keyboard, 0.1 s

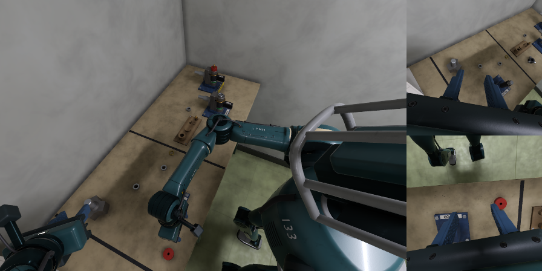R -71 677 128, 12 99 -4, -27 0 -96, 62. L -297 453 113, -24 71 67, 94 0 33, 40. Base. Camera 819, 0 80 60, 100 0 0

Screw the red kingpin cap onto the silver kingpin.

B -2 6 1.2
